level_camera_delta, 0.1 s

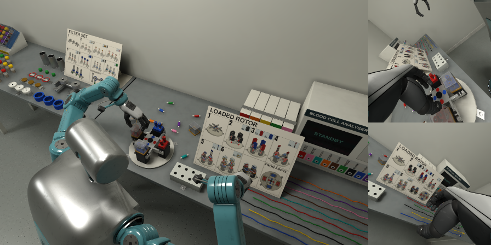R 160 780 401, 0 100 0, 71 0 71, 51, tips 15 14 124, 21 79 125, 4 80 125. L -216 902 801, 0 100 -1, -95 0 31, 47, tips 15 -17 124, 21 -78 125, 4 -80 125. Base. Camera 1092, 0 74 68, 100 0 0

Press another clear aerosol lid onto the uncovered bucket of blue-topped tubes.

R500500500500500500499t500500500i500500500m500500500 L480513557501480501504t500504500i500498501m500500500 B500500500
